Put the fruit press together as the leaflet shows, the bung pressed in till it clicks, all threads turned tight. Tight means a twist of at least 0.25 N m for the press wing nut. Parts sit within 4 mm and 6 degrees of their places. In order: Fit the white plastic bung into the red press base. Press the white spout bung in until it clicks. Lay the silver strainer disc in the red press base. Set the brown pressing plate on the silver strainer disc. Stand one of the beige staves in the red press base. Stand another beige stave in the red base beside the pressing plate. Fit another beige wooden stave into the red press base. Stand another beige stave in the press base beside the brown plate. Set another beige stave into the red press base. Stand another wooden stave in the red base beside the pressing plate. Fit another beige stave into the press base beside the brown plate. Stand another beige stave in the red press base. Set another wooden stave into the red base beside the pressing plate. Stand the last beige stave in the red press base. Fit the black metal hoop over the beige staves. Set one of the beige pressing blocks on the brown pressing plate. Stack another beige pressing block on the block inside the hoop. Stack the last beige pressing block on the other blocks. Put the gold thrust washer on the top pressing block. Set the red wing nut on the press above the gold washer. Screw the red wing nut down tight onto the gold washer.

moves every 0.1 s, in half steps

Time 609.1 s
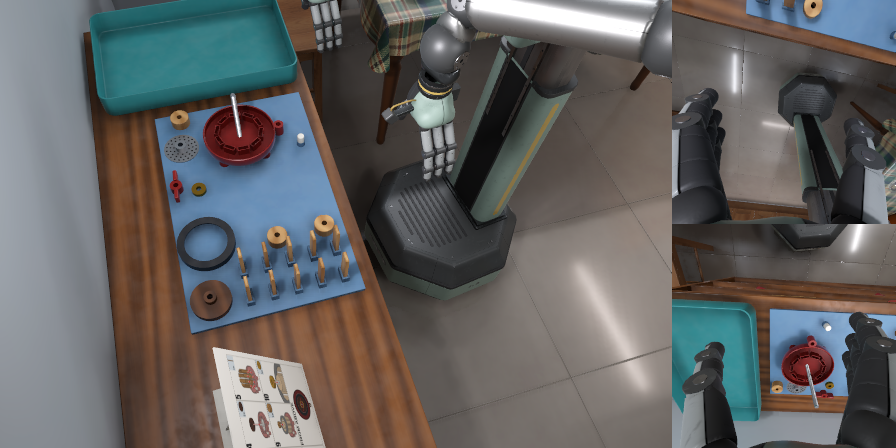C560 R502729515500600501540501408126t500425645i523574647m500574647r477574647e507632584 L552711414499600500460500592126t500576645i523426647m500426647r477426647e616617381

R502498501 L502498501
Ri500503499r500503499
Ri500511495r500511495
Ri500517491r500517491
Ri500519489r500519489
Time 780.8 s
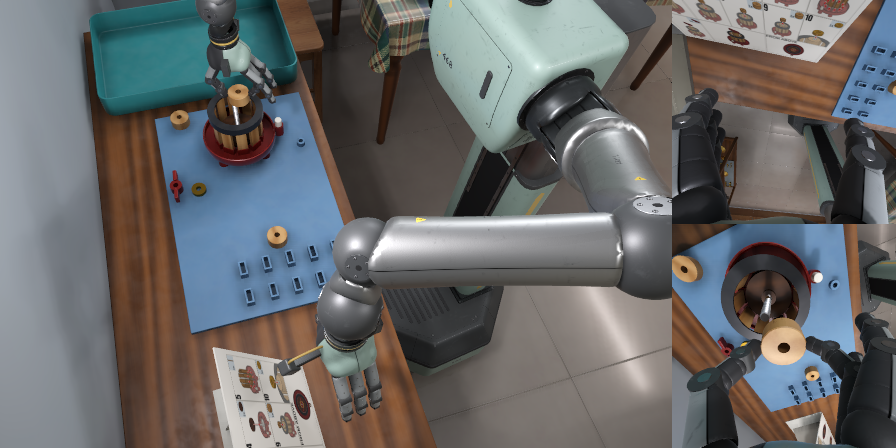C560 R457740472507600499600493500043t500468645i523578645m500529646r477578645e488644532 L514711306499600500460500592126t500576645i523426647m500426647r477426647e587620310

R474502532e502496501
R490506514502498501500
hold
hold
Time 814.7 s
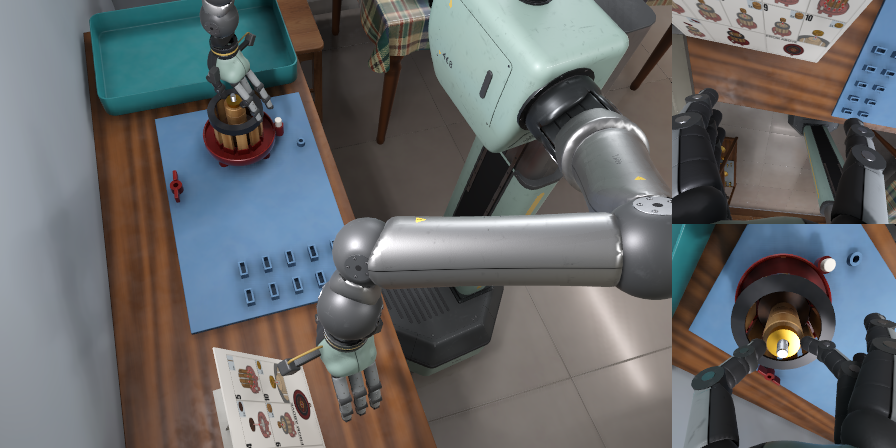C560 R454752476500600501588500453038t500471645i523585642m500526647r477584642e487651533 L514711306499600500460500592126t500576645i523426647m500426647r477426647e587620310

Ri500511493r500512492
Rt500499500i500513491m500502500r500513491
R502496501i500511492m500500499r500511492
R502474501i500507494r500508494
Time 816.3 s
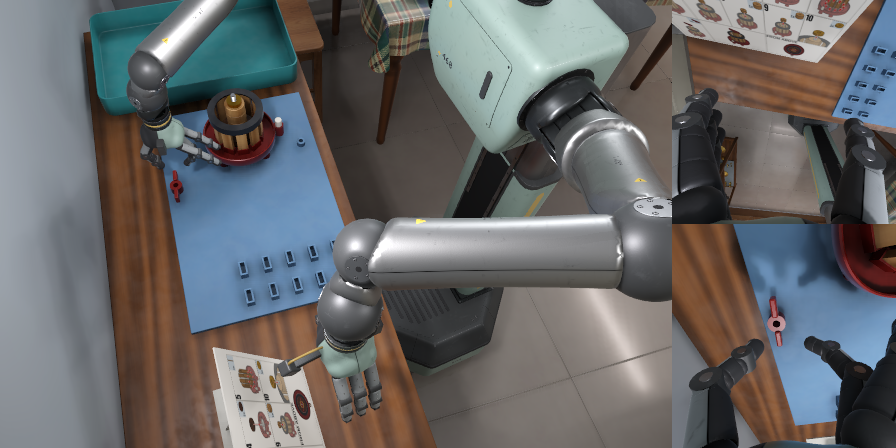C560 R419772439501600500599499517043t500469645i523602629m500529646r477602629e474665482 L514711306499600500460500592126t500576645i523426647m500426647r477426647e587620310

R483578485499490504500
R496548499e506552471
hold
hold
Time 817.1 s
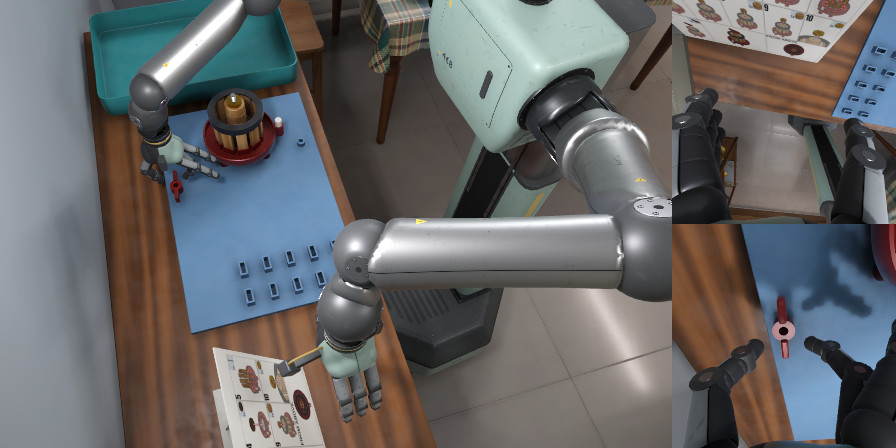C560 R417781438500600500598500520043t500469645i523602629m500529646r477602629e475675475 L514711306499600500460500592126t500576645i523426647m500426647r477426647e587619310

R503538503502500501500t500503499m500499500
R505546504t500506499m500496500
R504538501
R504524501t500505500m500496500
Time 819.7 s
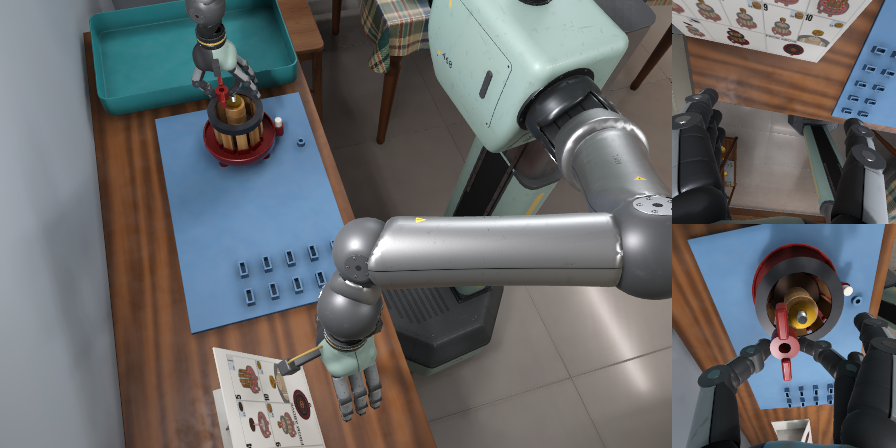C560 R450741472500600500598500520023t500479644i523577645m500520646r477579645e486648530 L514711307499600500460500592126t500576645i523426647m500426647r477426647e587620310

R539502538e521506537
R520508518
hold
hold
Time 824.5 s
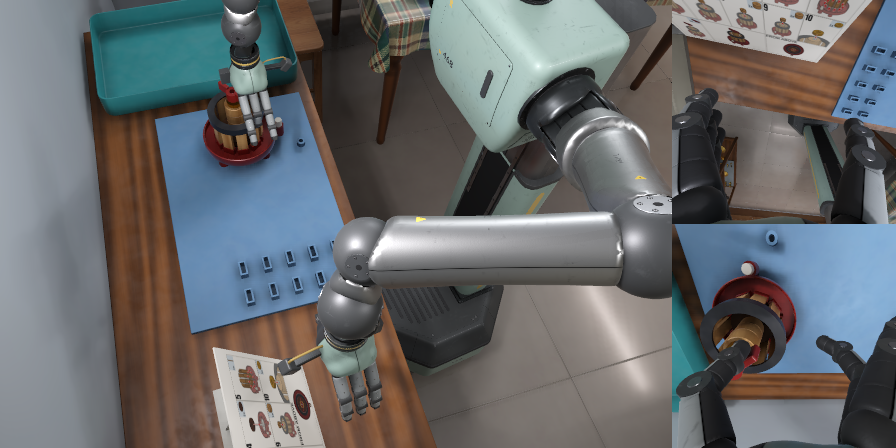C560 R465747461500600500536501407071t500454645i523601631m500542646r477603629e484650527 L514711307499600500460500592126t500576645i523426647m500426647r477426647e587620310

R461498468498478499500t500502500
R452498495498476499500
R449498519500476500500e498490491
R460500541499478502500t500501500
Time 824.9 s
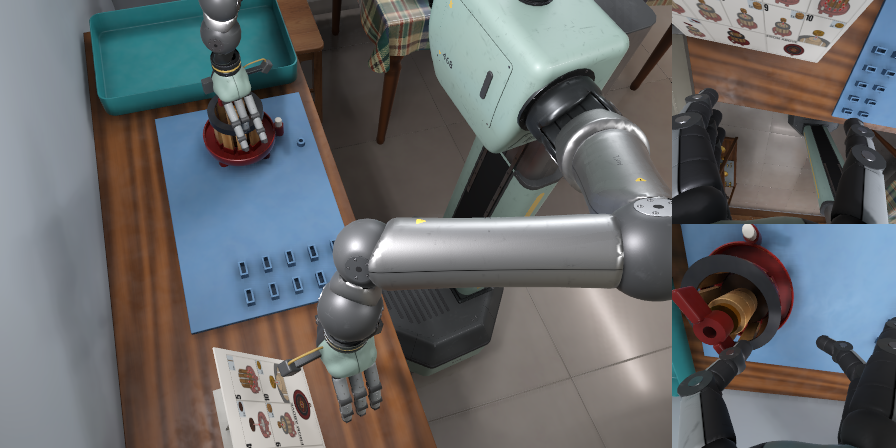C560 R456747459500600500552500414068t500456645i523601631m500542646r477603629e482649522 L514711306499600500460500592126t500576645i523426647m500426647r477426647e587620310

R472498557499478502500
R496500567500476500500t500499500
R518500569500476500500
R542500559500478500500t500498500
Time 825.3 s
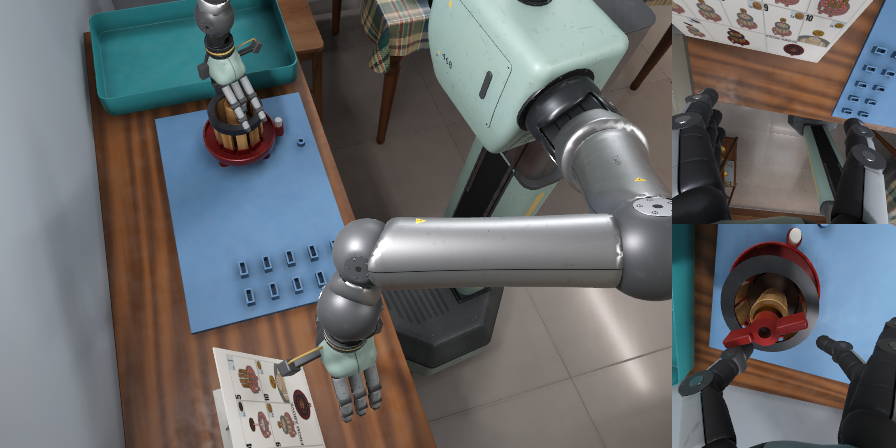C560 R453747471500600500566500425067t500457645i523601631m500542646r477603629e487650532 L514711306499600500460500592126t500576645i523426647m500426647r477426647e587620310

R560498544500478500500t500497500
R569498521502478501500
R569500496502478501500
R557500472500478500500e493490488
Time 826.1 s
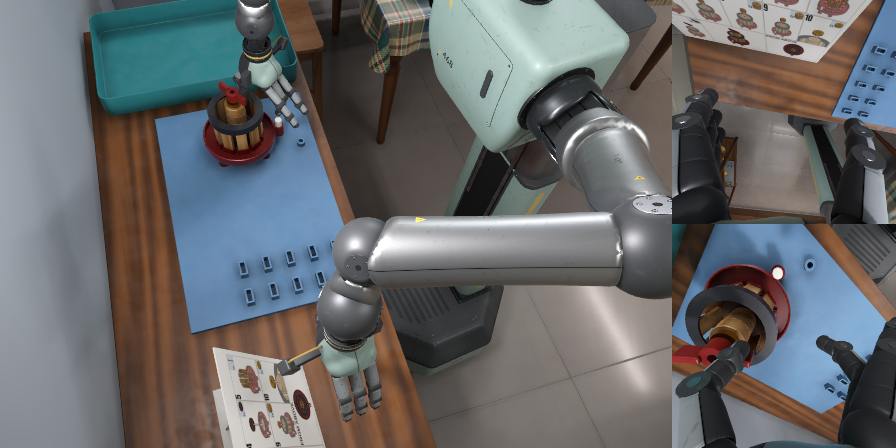C560 R471747467499600500588501452071t500454645i523601631m500542646r477603629e487649533 L514711307499600500460500592126t500576645i523426647m500426647r477426647e587620310

R456498471500478500500t500503500
R445498495498476499500
R445500518498476499500
R453500543500478500500
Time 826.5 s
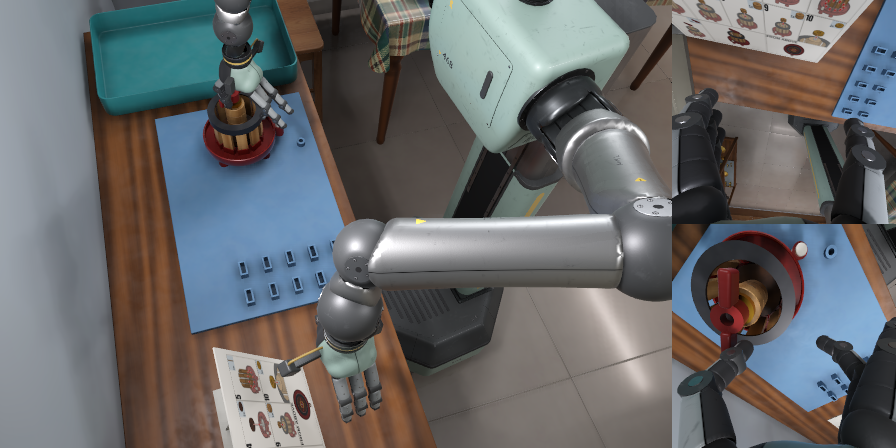C560 R461747464500600500595500468067t500458645i523601631m500542646r477603629e485649529 L514711306499600500460500592126t500576645i523426647m500426647r477426647e587620310

R466500561499478502500t500498500e517498528
R490500572499478502500t500497500
R513498572500478500500
R535498562502476501500t500497500
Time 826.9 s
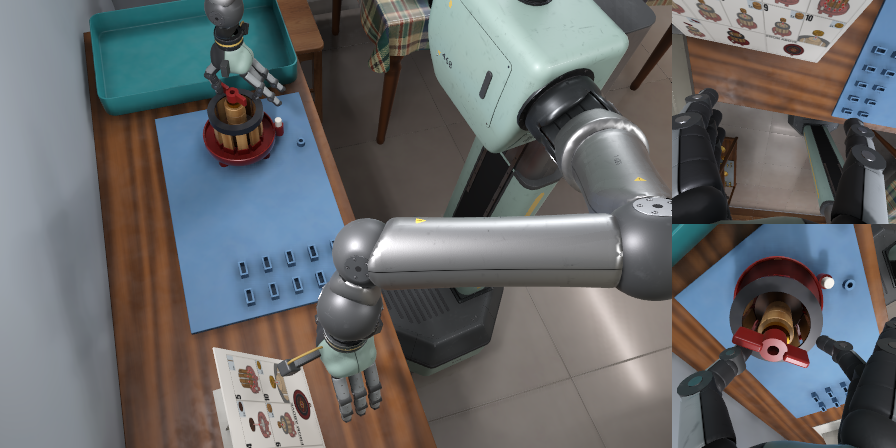C560 R457747478500600499599500484069t500456645i523601631m500542646r477603629e491649538 L514711306499600500460500592126t500576645i523426647m500426647r477426647e587620310

R552498545502476501500
R562500523500478500500
R562500501500478500500
R554498478500478500500
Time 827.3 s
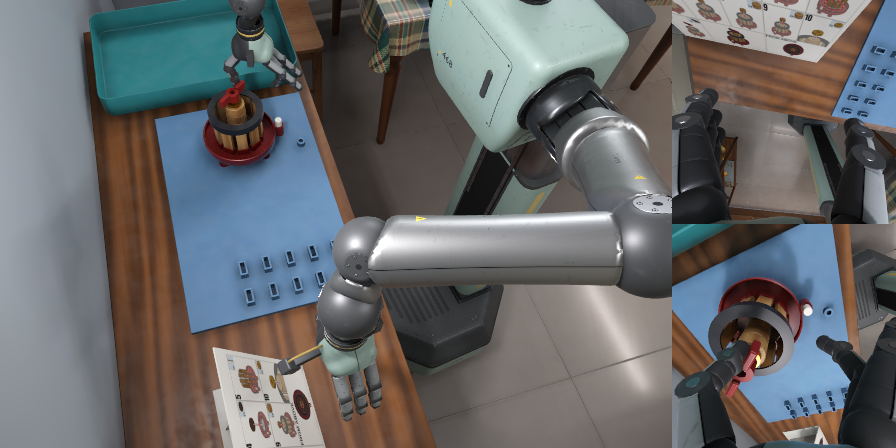C560 R469747484500600499600500502072t500453645i523601631m500542646r477603629e497652547 L514711307499600500460500592126t500576645i523426647m500426647r477426647e587620310

R540498459500478500500t500502500
R516498449500478500500e467476454
R492500448500476500500t500503501e463474446
R469498454500476500500e465482447
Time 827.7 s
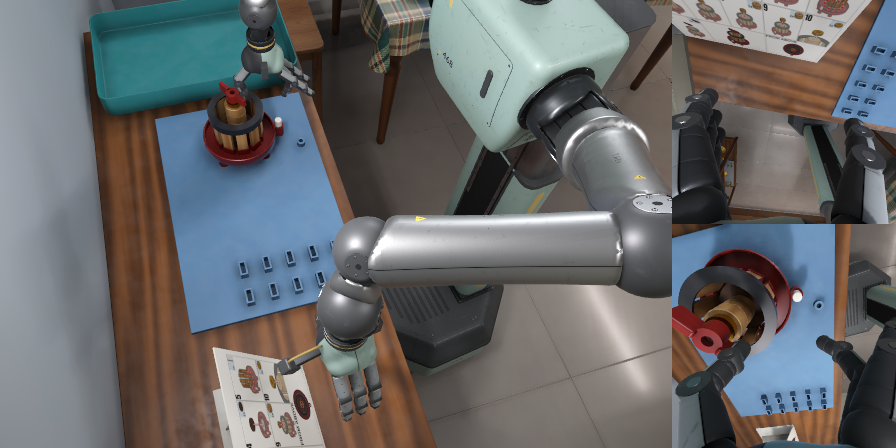C560 R472747474500600500598500519070t500455645i523601631m500542646r477603629e492649540 L514711307499600500460500592126t500576645i523426647m500426647r477426647e587620310

R452498470500478500500
R441498494500478500500
R439500518500476500500
R451500542500476500500
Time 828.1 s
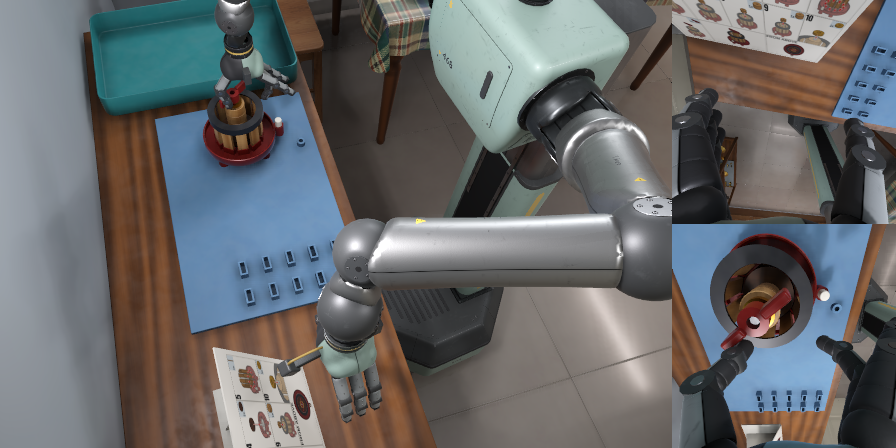C560 R461747472501600500593499536067t500457646i523601631m500542646r477603629e488648534 L514711306499600500460500592126t500576645i523426647m500426647r477426647e587620310

R466500555499480502500
R484498541499488502500t500498499
Rt500498499
Rt500498499
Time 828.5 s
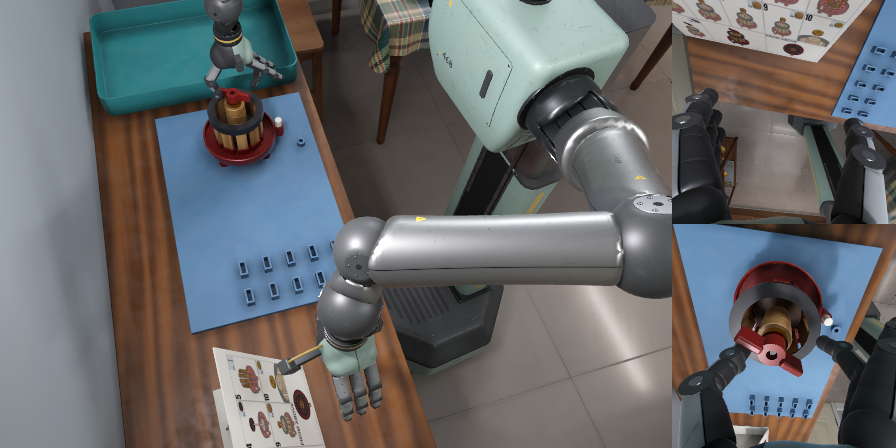C560 R456747480500600500589500545069t500455645i523601631m500542646r477603629e491649538 L514711307499600500460500592126t500576645i523426647m500426647r477426647e587620310

hold
hold
hold
R503500526t500501500
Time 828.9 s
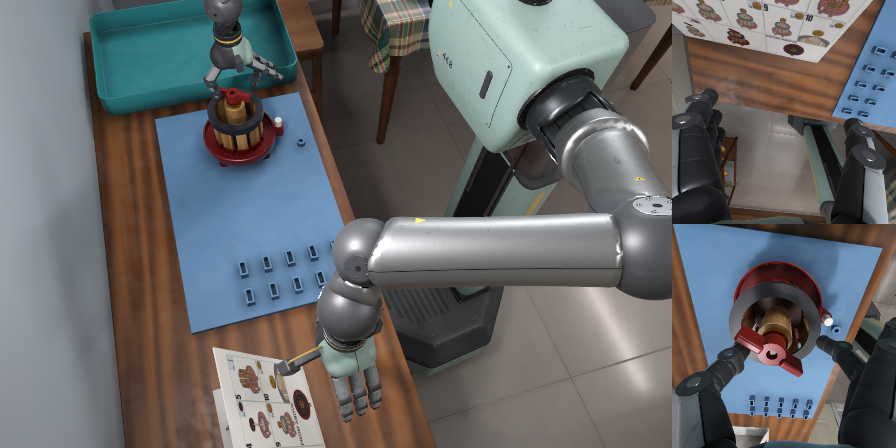C560 R456748479500600500589500545070t500454645i523601631m500542646r477603629e491649538 L514711306499600500460500592126t500576645i523426647m500426647r477426647e587620310

R509500550
R528500556
R548498542e534508541
R561498519
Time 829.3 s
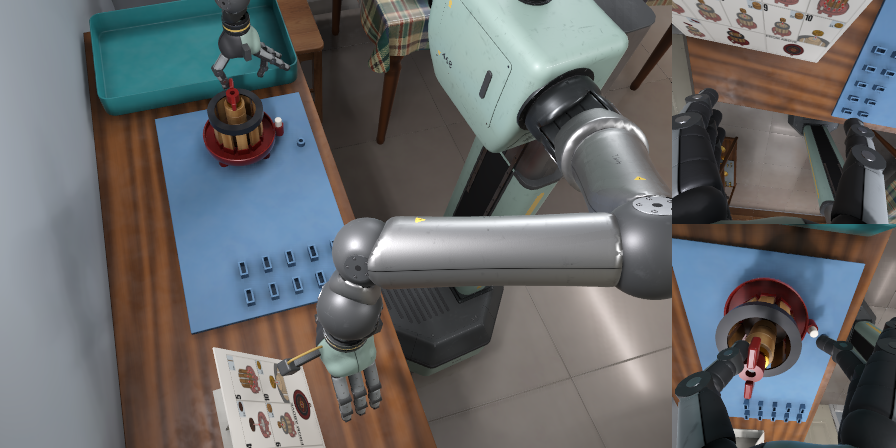C560 R461748489500600500589500545071t500454645i523601631m500542646r477603629e498652548 L514711307499600500460500592126t500576645i523426647m500426647r477426647e587620310

R564498493
R555500467t500502500
R541500449t500503500
R517498438t500503501
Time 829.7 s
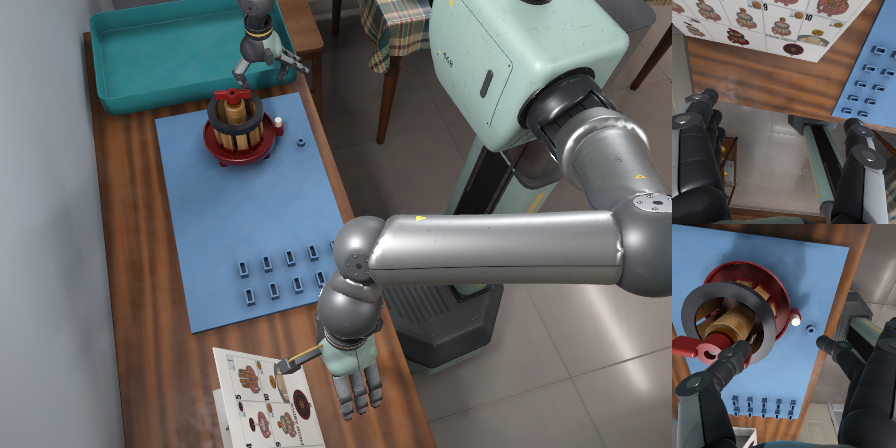C560 R472748484500600500589500545070t500455645i523601631m500542646r477603629e498651547 L514711307499600500460500592126t500576645i523426647m500426647r477426647e587620310

R494498438
R471500446
R454500462
R444498484t500498500e479488465
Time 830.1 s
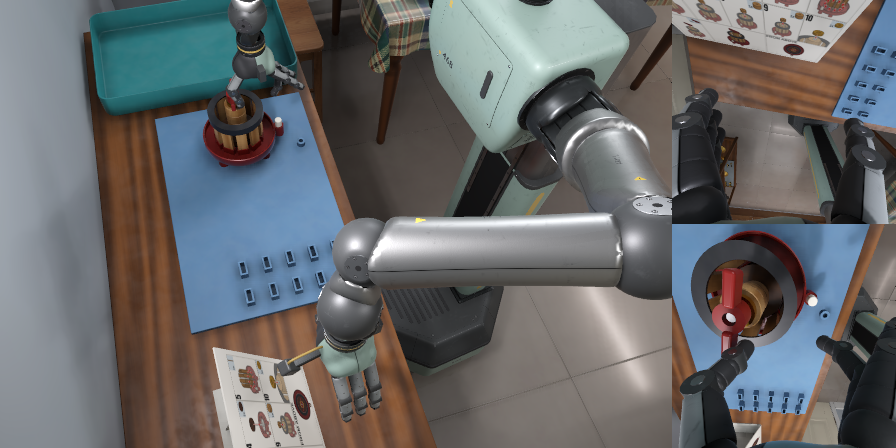C560 R467748473500600500589500545066t500458645i523601631m500542646r477603629e490648536 L514711306499600500460500592126t500576645i523426647m500426647r477426647e587620310

R442498509t500497500
R451498534
R469500545t500497499
R479502523t500497499
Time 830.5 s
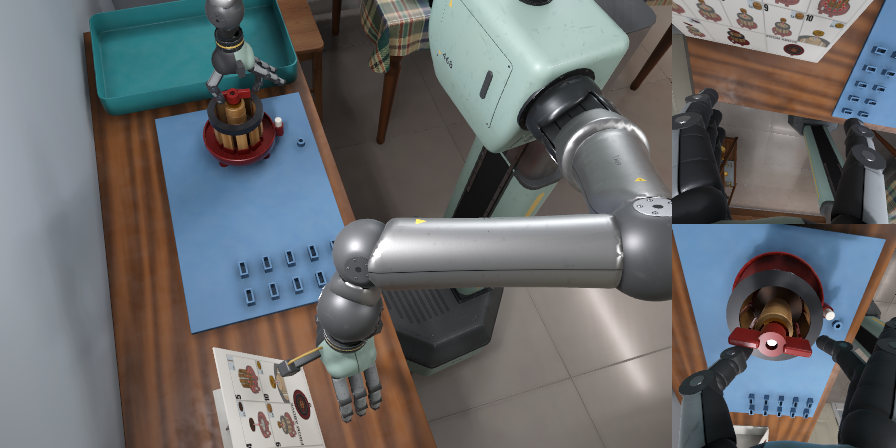C560 R456748477500600500589500545068t500456645i523601631m500542646r477603629e490648537 L514711306499600500460500592126t500576645i523426647m500426647r477426647e587620310

R486504492
R492502483
R499498489
Rt500501500
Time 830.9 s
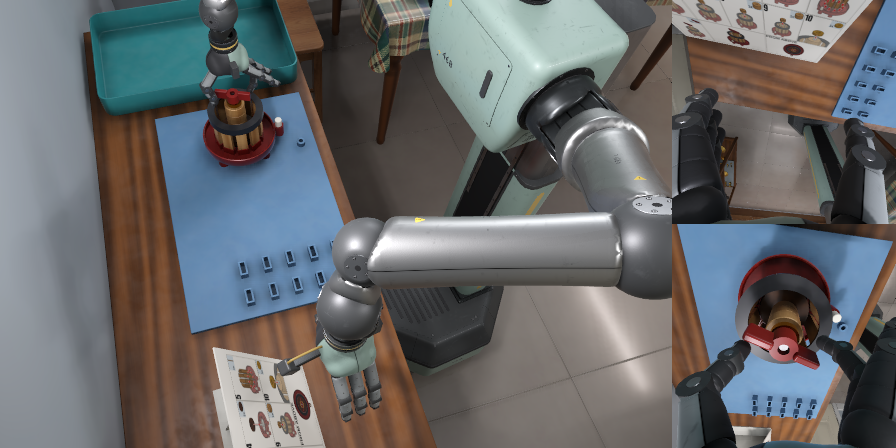C560 R454749476500600500589500545070t500454645i523601631m500542646r477603629e488648534 L514711306499600500460500592126t500576645i523426647m500426647r477426647e587619310

hold
hold
Rt500502500i500502498m500498500
Rt500505500m500495500
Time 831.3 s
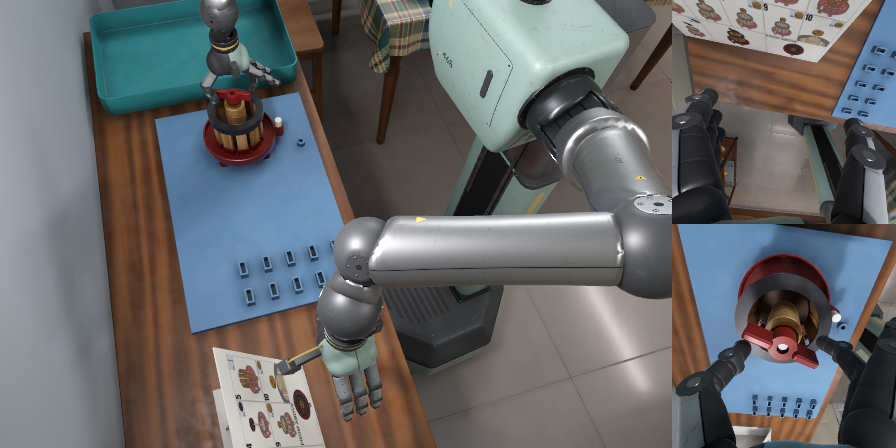C560 R454749476500600500589500545069t500455645i523601631m500542646r477603629e488648534 L514711307499600500460500592126t500576645i523426647m500426647r477426647e587619310

Rt500505500
Rt500505500m500495500
Rt500505500m500495500
Rt500505500m500495500
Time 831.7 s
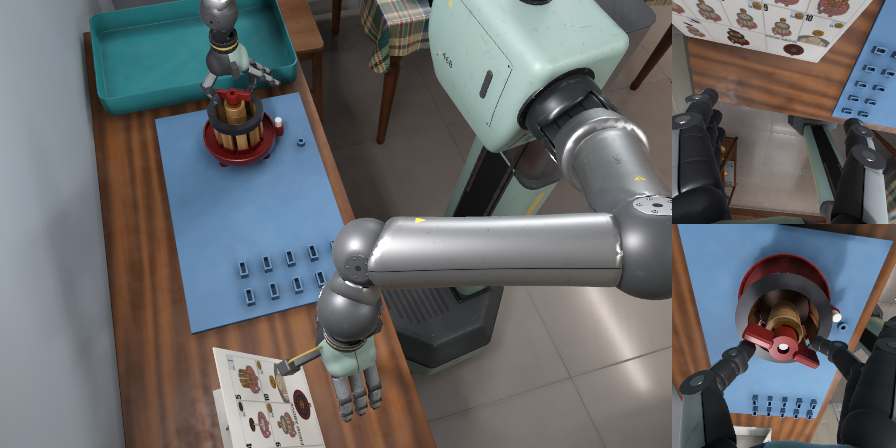C560 R454749476500600500589500545058t500461645i523600632m500536646r477603629e488648534 L514711306499600500460500592126t500576645i523426647m500426647r477426647e587619310

Rt500505500m500495500
Rt500505500m500495500
Rt500505500m500495500
Rt500505500m500495500
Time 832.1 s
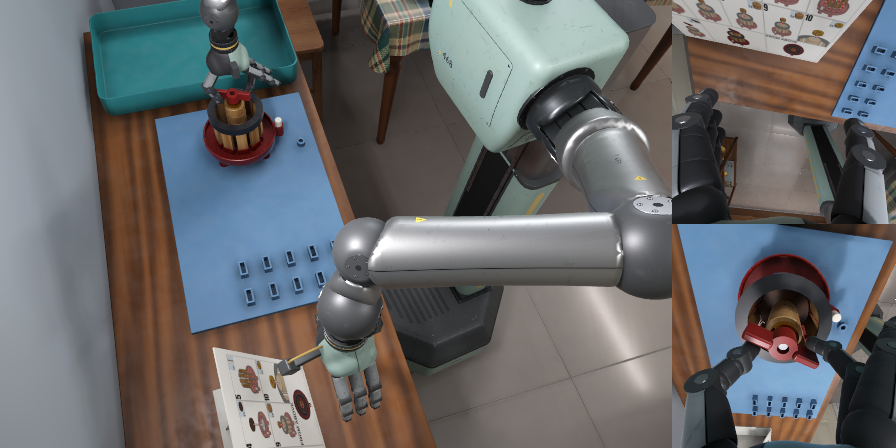C560 R454749476500600500589500545047t500466645i523600632m500531646r477603629e488648534 L514711307499600500460500592126t500576645i523426647m500426647r477426647e587619310

Rt500505500m500495500
Rt500505500m500495500
Rt500505500m500495500
Rt500505500m500495500
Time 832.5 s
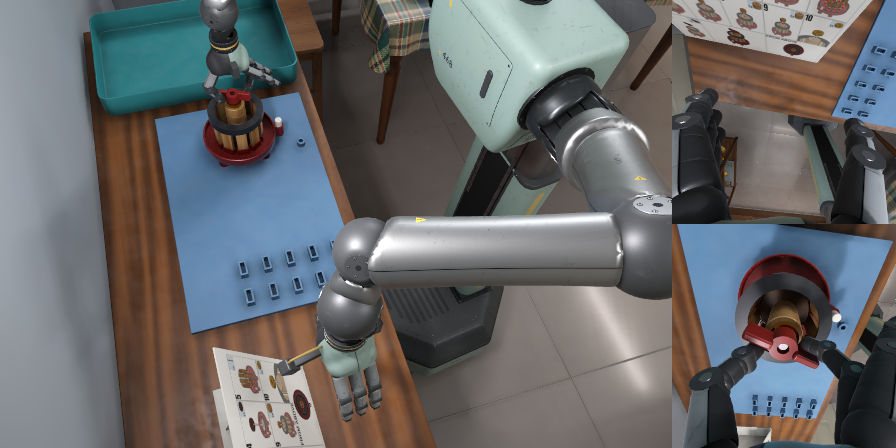C560 R454749476500600500589500545036t500471645i523600632m500525646r477603629e488648534 L514711307499600500460500592126t500576645i523426647m500426647r477426647e587619310

Rt500505500m500495500
Rt500505500m500499500
Rt500505500m500501500
Rt500505499i500502498m500490497r500499501
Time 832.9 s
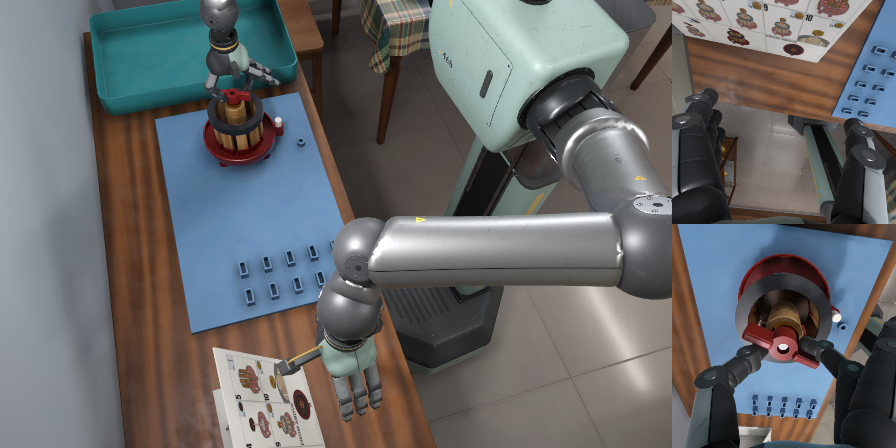C560 R454749476500600500589500545030t500476645i523600632m500523647r477603629e488648534 L514711306499600500460500592126t500576645i523426647m500426647r477426647e587619310

Rt500516494i500499500m500472488r500496503
Rt500526488i500497503m500458477r500494505
R502498501500508500500t500526488i500495504r500494505
R502496501500544500500t500520492i500494505m500471486r500494505
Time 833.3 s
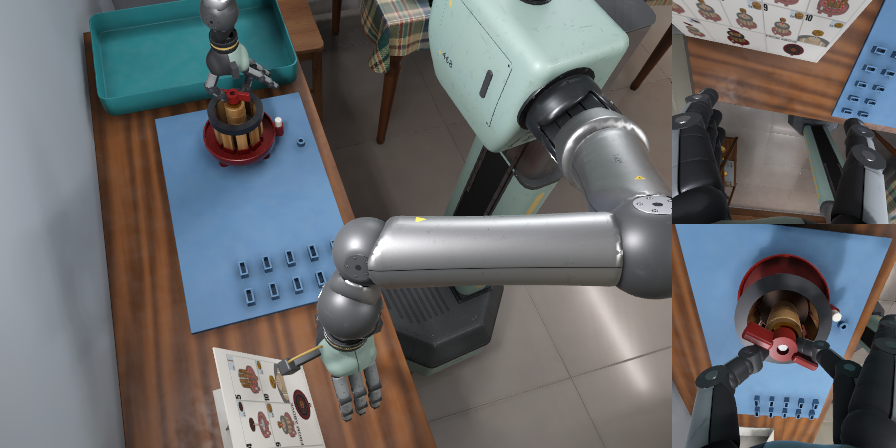C560 R454749476500600500592500539022t500478644i523595636m500518645r477597634e488648534 L514711307499600500460500592126t500576645i523426647m500426647r477426647e587619310

R502496501500586500500t500513495i500493505m500480492r500494505e497502495
R502496501498606499500t500511496i500494504m500483493r500493505
R502496501498608499500t500514495m500478491r500493505
R502498501500610500500t500518493m500473488r500496503
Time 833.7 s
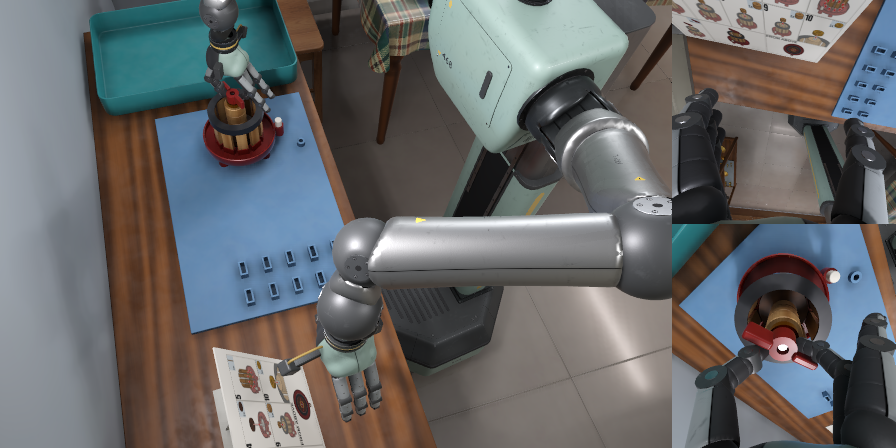C560 R454749476500600499593500464023t500477644i523585642m500518646r477589640e489650535 L514711306499600500460500592126t500576645i523426647m500426647r477426647e587620310

R502498501500610500500t500521491i500503498m500470485r500497502e495506495
R502496501500610500500t500524489m500466481r500499500
R502496501500610500500t500526487m500462478
R504496501500610500500t500527487m500461477r500499500
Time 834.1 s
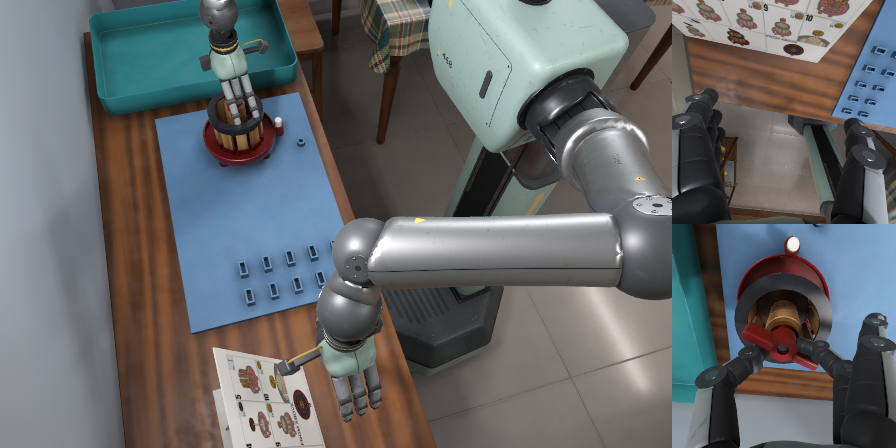C560 R454749476500600500537500407022t500478644i523586642m500518645r477587641e488652536 L514711306499600500460500592126t500576645i523426647m500426647r477426647e587620310

R504496501500606500500t500522491i500502499m500467483r500495503e498504499
R504496501500598500500t500516494i500501499m500475489r500493504
R504496501500590500500t500518493m500472487
R506496502500586500500t500522491i500502499m500468483r500498501
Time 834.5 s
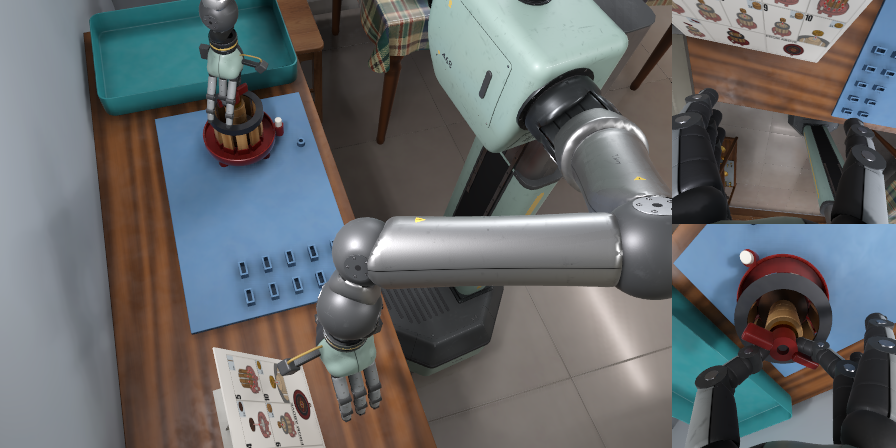C560 R453749476500600500467500406023t500478644i523587641m500518646r477581644e488654536 L514711307499600500460500592126t500576645i523426647m500426647r477426647e587620310

R506496502500580500500t500525489i500498501m500464480r500499500e497498495
R506496502500550500500t500527487i500498501m500460476
Ri500499501r500499500
Ri500498501r500498501
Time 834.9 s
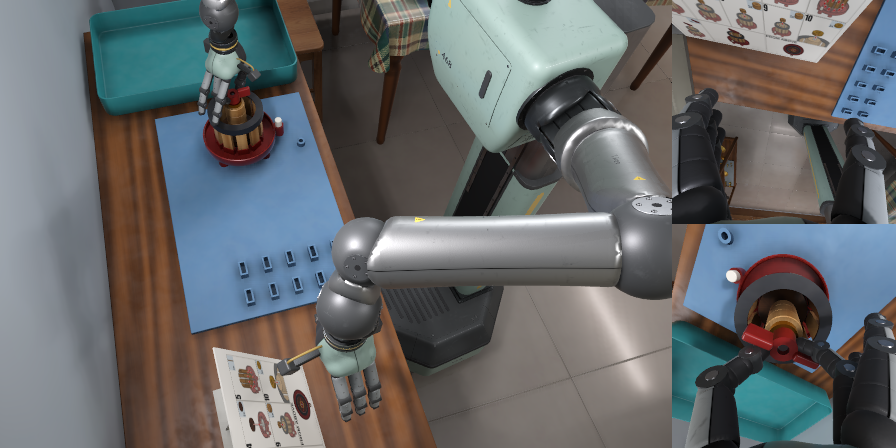C560 R453749476499600500442500418022t500478644i523586642m500518645r477580644e488654536 L514711307499600500460500592126t500576645i523426647m500426647r477426647e587620310

Ri500499500r500498501
Rt500521491i500501500m500469484
Rt500507498m500488496r500501500
Rt500499500m500500501r500501499
Rm500501500
Rt500499500
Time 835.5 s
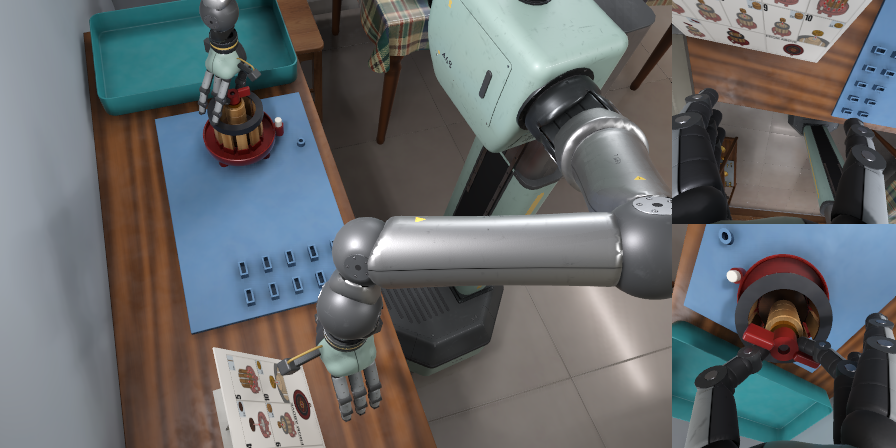C560 R454749476499600500442500419026t500477644i523587641m500521647r477579645e488654536 L514711307499600500460500592126t500576645i523426647m500426647r477426647e587620310

Rt500499500m500500499
Rt500497500m500501499
Rt500492500i500505497m500507500r500508496
Rt500488500i500509494m500510500r500513493
Rt500488500m500511500r500514492
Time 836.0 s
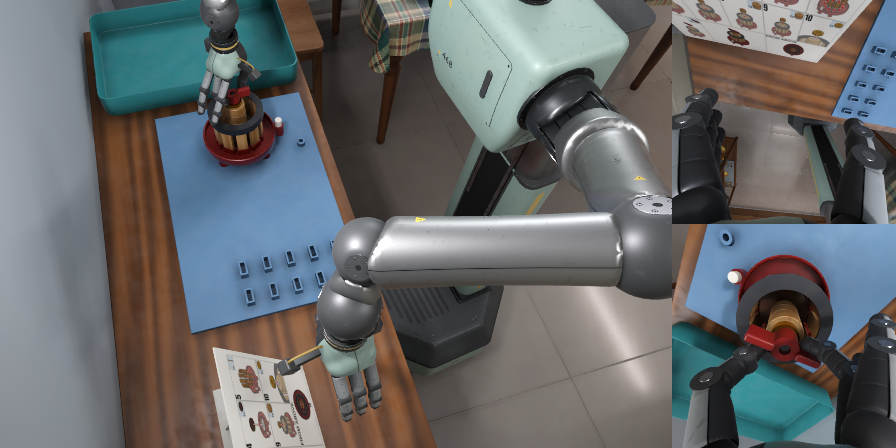C560 R454749476500600500441500419039t500470644i523591639m500527646r477586641e488654536 L514711307499600500460500592126t500576645i523426647m500426647r477426647e587620310

Rt500494500i500506496m500505500r500513491
Rt500500501i500504497m500501501r500511492
Ri500505496r500508494
Ri500506495m500499500
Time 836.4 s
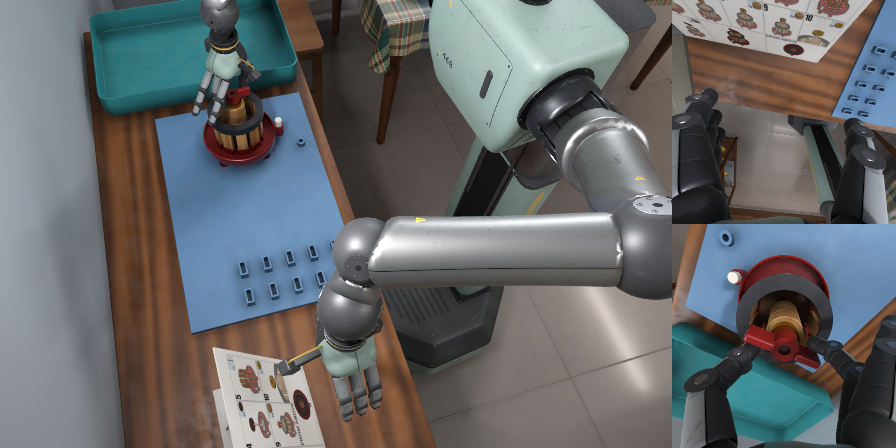C560 R454749476500600501441500419049t500466645i523597634m500532647r477601631e488654536 L514711306499600500460500592126t500576645i523426647m500426647r477426647e587620310

R502494501t500502500m500499500
R502476501i500503497r500501499
R506454500t500499500i500502498m500501500e506472502
R524434503t500499500e515452506
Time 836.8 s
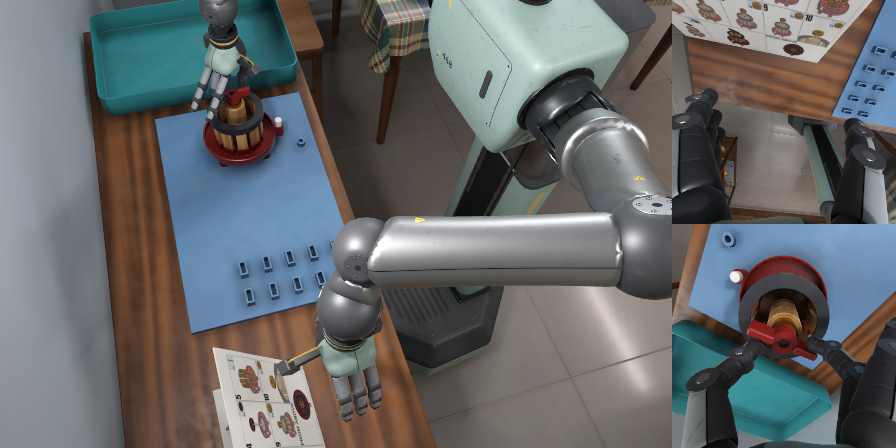C560 R454744476499600500441500419047t500467645i523600631m500531647r477601630e489651537 L514711307499600500460500592126t500576645i523426647m500426647r477426647e587620310

R548428507i500503497e524452517
R575440508t500497500m500503500r500502498e531470531
R592458511t500498500m500501500e532482534
R598468513t500495500i500504497m500504500e532486534
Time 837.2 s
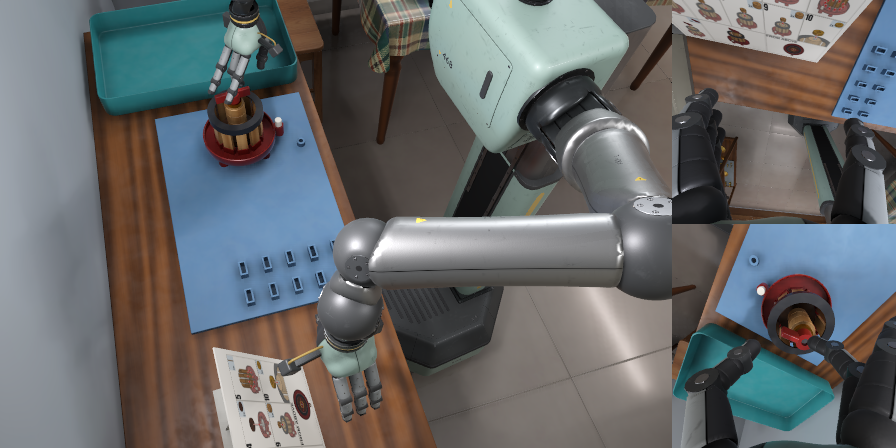C560 R468731477499600500441499419051t500465645i523600631m500533647r477601631e496644543 L514711306499600500460500592126t500576645i523426647m500426647r477426647e587620310

R594472512t500498500m500501500e529494531
R578476509t500496500i500502498m500504500e522500525
R558482508t500496500m500504500e515498514
R532490503e507496506
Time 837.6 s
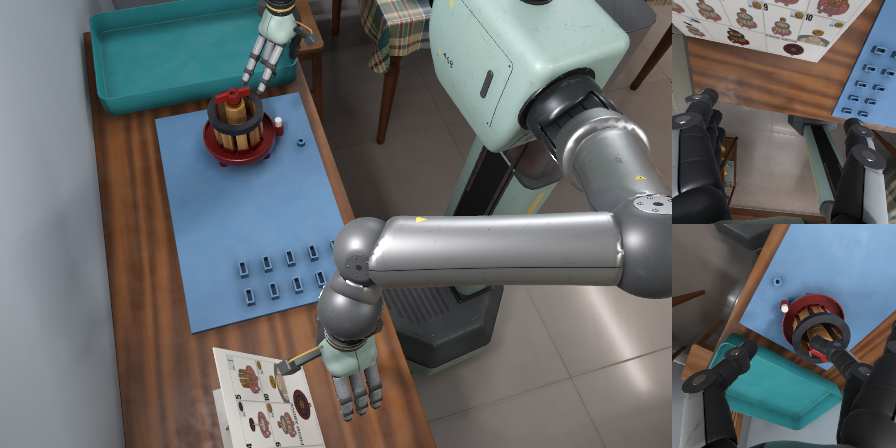C560 R485726480499600500441499419058t500462645i523603629m500537647r477601631e502644549 L514711307499600500460500592126t500576645i523426647m500426647r477426647e587620310

Re499498498
hold
hold
hold
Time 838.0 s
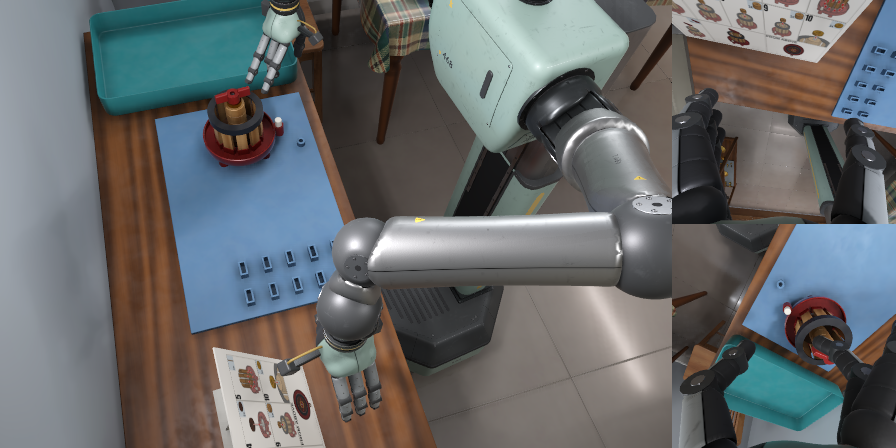C560 R486726480499600501441500419061t500460645i523603629m500538647r477601631e502643549 L514711306499600500460500592126t500576645i523426647m500426647r477426647e587620310

hold
hold
hold
hold
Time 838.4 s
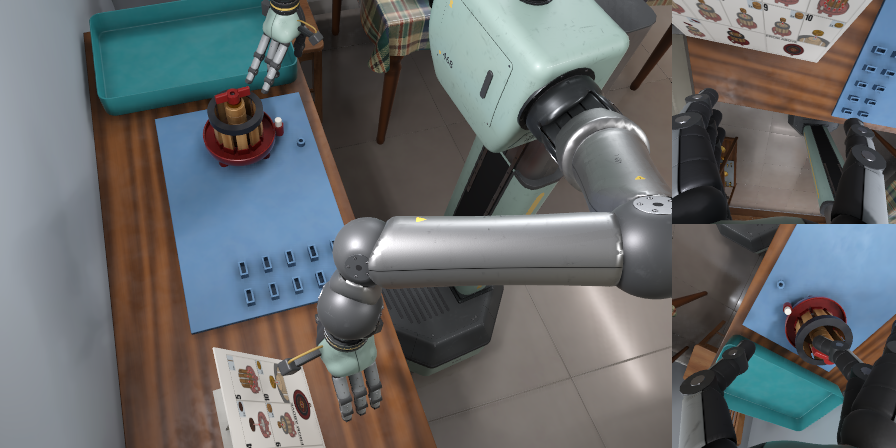C560 R486726480499600501441500419061t500460645i523603629m500538647r477601631e502643549 L514711307499600500460500592126t500576645i523426647m500426647r477426647e587620310

hold
hold
hold
hold
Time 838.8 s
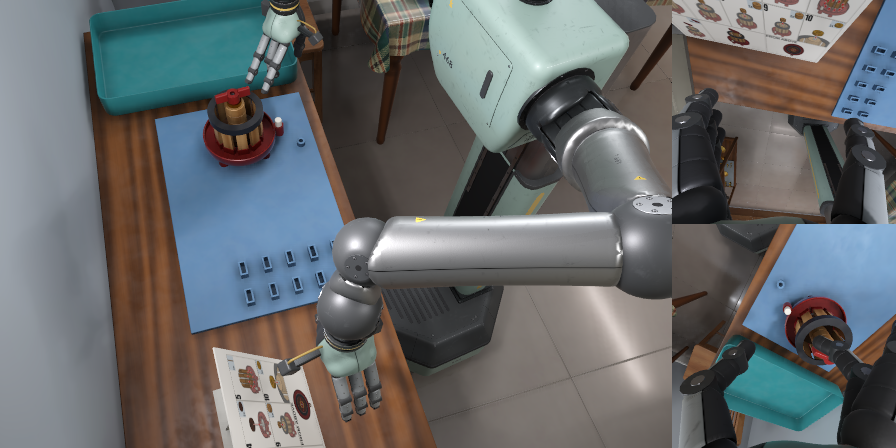C560 R486726480499600501441500419061t500460645i523603629m500538647r477601631e502643549 L514711306499600500460500592126t500576645i523426647m500426647r477426647e587620310

hold
hold
hold
hold
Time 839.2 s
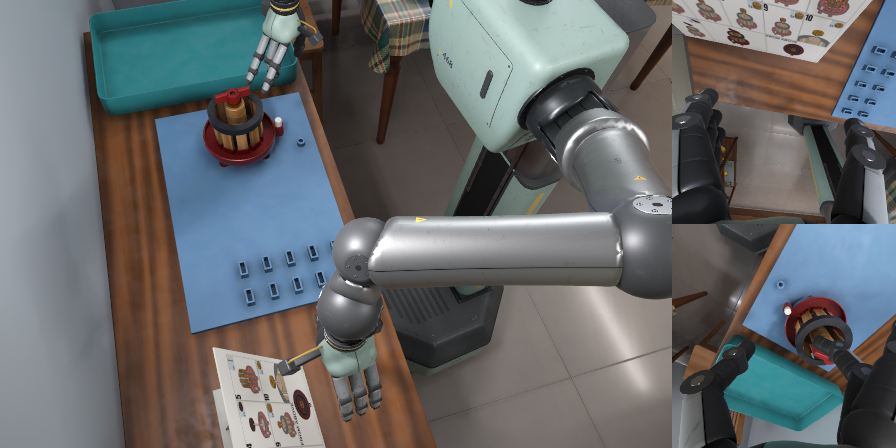C560 R486726480499600501441500419061t500460645i523603629m500538647r477601631e502643549 L514711307499600500460500592126t500576645i523426647m500426647r477426647e587620310

done
